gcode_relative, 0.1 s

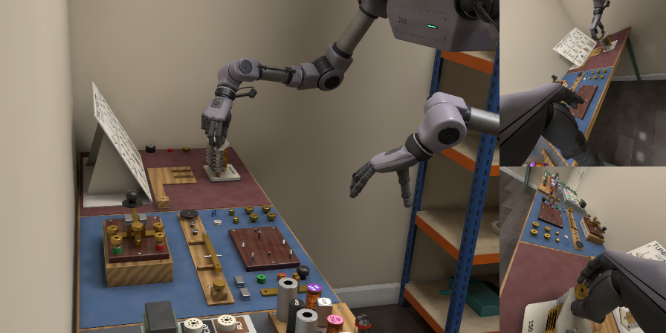R 496 -358 129, 3 1 -100, 72 69 3, 32, tips 15 24 124, 23 70 125, 5 70 125, -11 40 65, -27 37 59. L 368 288 188, 3 -4 -100, -64 77 -5, 96, tips 15 12 123, 26 -105 124, 5 -106 125, -16 -106 122, -40 -102 103. Base. Camera 1228 1324 721, -42 -84 -34, -90 43 5

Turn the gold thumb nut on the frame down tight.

T1 G91 G1 X-0.4 Y0.7 Z0.8 A0.0 B0.1 C12.1 S31.8
